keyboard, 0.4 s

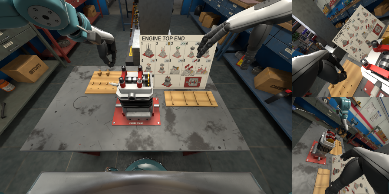R 217 166 250, 0 100 0, -86 0 50, 96, tips 16 -12 123, 21 105 124, 4 106 126. L -136 235 332, -1 100 0, -32 0 -95, 2, tips 15 -35 124, 16 -59 125, 6 -45 63. Base. Head 0 55. Camera 495, 0 82 57, 100 0 0

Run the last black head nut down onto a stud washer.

R> x1 L> d45 r49 s42 e16 x2
